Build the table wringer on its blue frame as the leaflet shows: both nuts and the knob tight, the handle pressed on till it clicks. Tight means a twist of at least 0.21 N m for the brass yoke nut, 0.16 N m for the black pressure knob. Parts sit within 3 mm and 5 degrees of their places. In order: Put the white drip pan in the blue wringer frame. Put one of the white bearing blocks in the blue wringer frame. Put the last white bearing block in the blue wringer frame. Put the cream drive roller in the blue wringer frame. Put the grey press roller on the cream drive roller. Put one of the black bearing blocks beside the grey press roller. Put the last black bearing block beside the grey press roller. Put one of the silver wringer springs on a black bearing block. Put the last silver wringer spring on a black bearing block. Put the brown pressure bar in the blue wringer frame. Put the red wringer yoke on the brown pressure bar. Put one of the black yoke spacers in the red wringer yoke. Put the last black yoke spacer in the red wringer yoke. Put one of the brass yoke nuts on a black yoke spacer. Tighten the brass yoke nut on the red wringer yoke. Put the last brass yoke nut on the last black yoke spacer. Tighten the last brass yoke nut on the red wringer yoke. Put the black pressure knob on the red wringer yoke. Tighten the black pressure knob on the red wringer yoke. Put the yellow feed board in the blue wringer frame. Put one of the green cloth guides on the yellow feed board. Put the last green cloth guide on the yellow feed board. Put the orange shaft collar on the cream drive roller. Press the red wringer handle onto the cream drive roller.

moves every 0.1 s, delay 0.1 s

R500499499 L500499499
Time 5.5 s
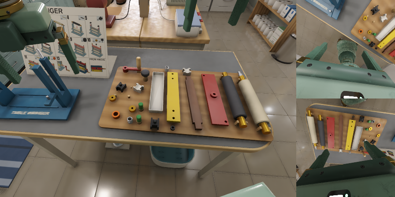C552 R539538335499600500403499474110e600496297 L448553307500600499597500526110e393507261 E485551

L500494499
L500486500
L500480500
L500477499
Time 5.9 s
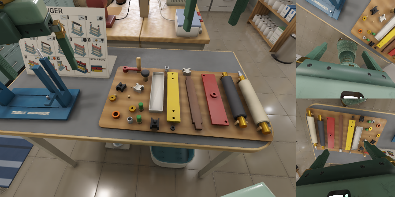C552 R539538335499600500403499474110e600496296 L448548307500600499597500526110e394504260 E485551

R500500500 L500482499
L501492499
hold
L500500500
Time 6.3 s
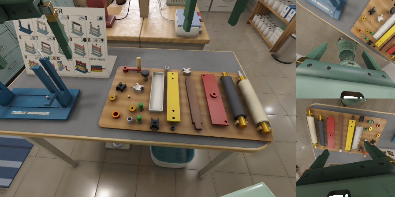C552 R539539335499600500403499474110e600496297 L448543306500600499597500526110e395501259 E485551

hold
hold
L502500500500501500500
L504500500501502499500
L507501500501504498500
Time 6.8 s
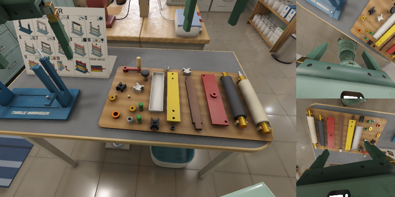C552 R539538335499600500403499474110e600496297 L449543307501600500597499524110e395501259 E485551

L509501501502505497500e501500501
L512501502502507496500e502497500
L515501502503509496500e503497501
L518501503504510495500e503499502
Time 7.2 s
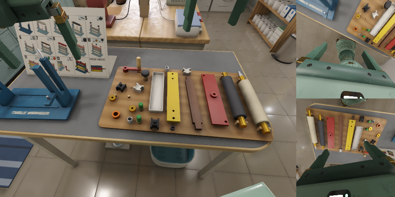C552 R539539335499600500403499474110e600496297 L454544308506600503599494513110e396501260 E485551

L520501504505511494500e503500503
L523501504505513494500e504499503
L526501504507515493500e504499503
L528501505509517493500e504499503
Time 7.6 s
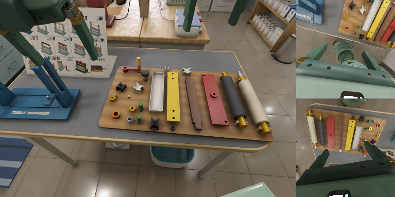C552 R539539335499600500403499474110e600496297 L464545310516598509598484492110e398500261 E485551

L530499506510518492500e505499504
L533498506511520491500e505498503
L536497506513522491500e506499504
L538496506516523491500e505500504
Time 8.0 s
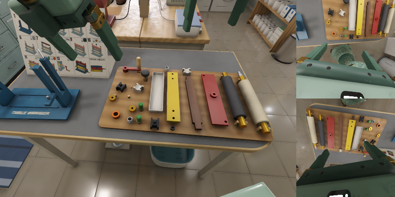C552 R539539335499600500403500474110e600496297 L479545313532593517589477460110e401500263 E485551

L540493505518524491500e506500505
L541490504520525491500e507499505
L543489502522527491500e507498504
L544486500525528491500e508499505
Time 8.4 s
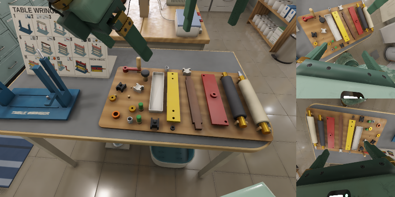C552 R539539335499600500403500474110e600496297 L497541315553581526562484423110e405499266 E485551

L545483497528528490500e507500505
L545480493530528489500e509499505
L545477488532528489500e509499505
L544474484535528489500e509499505
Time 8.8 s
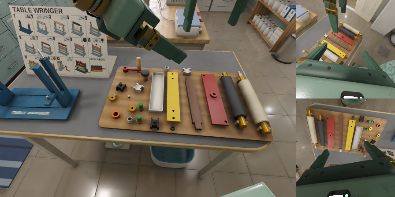C552 R539539335499600500403500474110e600496297 L517533312576558530524518405110e409498268 E485551

L542472479537527488500e509501506
L539469474538526486500e508500505
L535468468539525485500e510499505
L529466473541520485500e511500506
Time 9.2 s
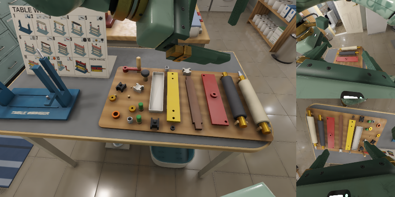C552 R539538335499600500403500474110e600496297 L535520301594526520497568426110e414497270 E485551

L523467487542515488500e513501506
L518469498544512491500e514501507
L517473497544511492500e515501507
L516478492544511493500e516501507
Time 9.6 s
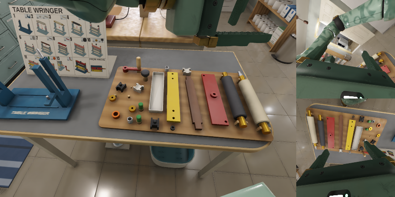C552 R539538335499600500403500474110e600496296 L544507298600502508499599485110e420497273 E485551

L514484488544512494500e515502507
L513491485543514496500e516503507
L512500483542514498500
L510507482541515499500
